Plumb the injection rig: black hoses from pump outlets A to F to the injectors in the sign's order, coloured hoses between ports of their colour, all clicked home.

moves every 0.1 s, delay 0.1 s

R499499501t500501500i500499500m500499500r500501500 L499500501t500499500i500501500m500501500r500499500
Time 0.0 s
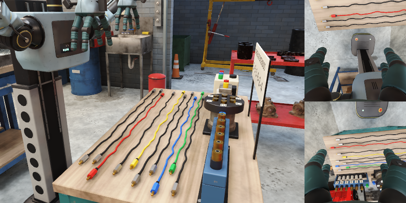C520 R459521438500600500538500593112t519434631i519566631m481566631r481434631e385470417 L477514533500600500462500408112t519566631i519434631m481434631r481566631e474475608

Rt500512500i500488500m500488500r500512500 L499499501t500488500i500512500m500512500r500488500
R499498501 L499498501
R499498500t500511500i500489500m500489500r500511500 Lt500489500i500511500m500511500r500489500
Rt500511499i500490499m500490499r500510499 Lt500489500i500511500m500511500r500489500
Rt500511500i500490500m500490500r500510500 Lt500489500i500511500m500511500r500489500
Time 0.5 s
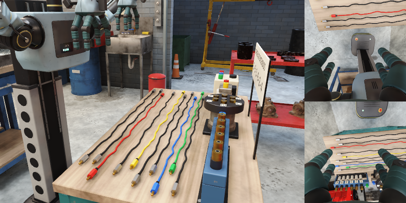C520 R459521438500600500538500593092t519446631i519554632m481554632r481446632e385470417 L477514533500600500462500407093t519554631i519445631m481445631r481555631e474475608

Rt500511500i500489500m500489500r500511500 Lt500489500i500511500m500511500r500489500
Rt500512500i500489500m500489500r500511500 Lt500489500i500511500m500511500r500489500
Rt500512500i500489500m500489500r500511500 Lt500489500i500511500m500511500r500489500
Rt500512500i500489500m500489500r500511500 Lt500489500i500511500m500511500r500489500
Rt500505500i500489500m500489500r500511500 Lt500495500i500511500m500511500r500489500
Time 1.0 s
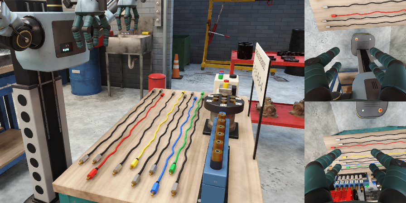C520 R459520438500600500538500593056t519466631i519538631m481538631r481462631e385470418 L477514533500600500462500407057t519535631i519462632m481462632r481538632e474475608

R498499502t500504500i500495500m500495500r500505500 L498499501t500495500i500505500m500505500r500495500
Rt500501500 Lt500499499
Rt500510498i500488497m500488497r500512497 Lt500489498i500514497m500514497r500486497
Rt500502499i500497499m500497499r500503499 Lt500498499i500504499m500504499r500496499
Rt500508498i500486497m500486497r500514497 Lt500490498i500516496m500516496r500484496
